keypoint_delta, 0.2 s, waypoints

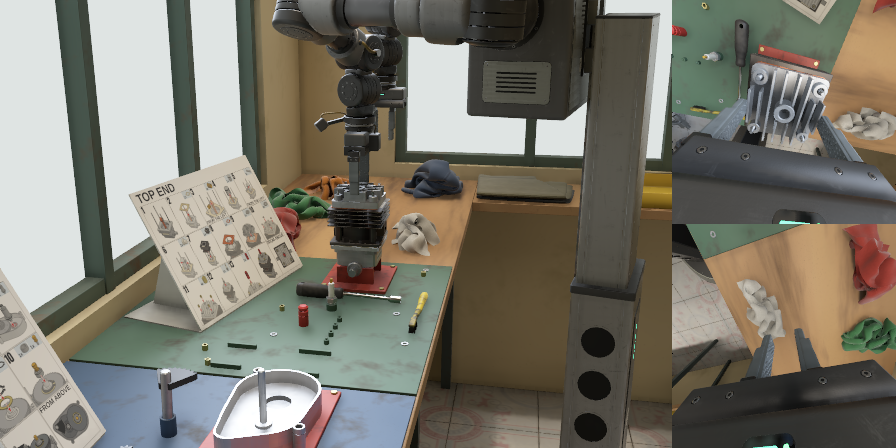R 117 345 1997, 0 100 0, -96 0 26, 30. L 47 403 1699, -1 100 0, 22 1 97, 99. Base. Camera 1435, 0 28 96, 100 1 0

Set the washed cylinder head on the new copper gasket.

R500500500500500500500500500 L501500500502500510497500488 B500500500
